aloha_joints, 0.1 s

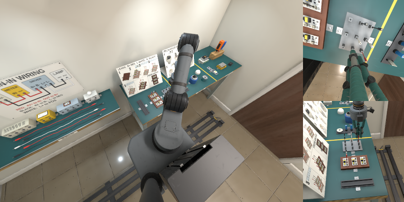R joints 47 0 52 111 -5 20 -112, 403 -369 91, -1 1 -100, 86 -50 -1, 16. Torso joints 873. Camera -2 132 892, 45 -28 -85, -54 -84 0
[0.824, -0.002, 0.911, 1.935, -0.091, 0.354, -1.952, 0.12, 0.873]

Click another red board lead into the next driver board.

[0.819, 0.000, 0.912, 1.943, -0.094, 0.337, -1.939, 0.13, 0.873]
